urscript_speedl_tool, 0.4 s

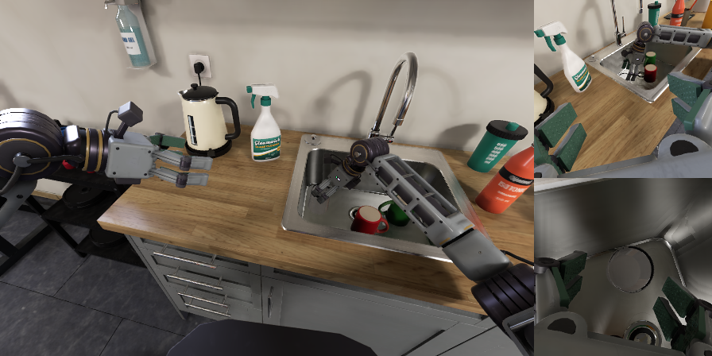R 211 568 586, -28 91 30, 73 0 68, 98. L -143 274 366, 72 48 50, 63 -14 -77, 112. Camera 685, 0 66 75, 100 0 0

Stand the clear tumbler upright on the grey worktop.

speedl(in_tool([-0.003, 0.013, 0.092, -0.03, 0.00, 0.05]), a=5) # right
rq_move(32) # right
speedl(in_tool([0.000, 0.000, -0.001, 0.00, 0.00, 0.00]), a=5) # left
rq_move(0) # left
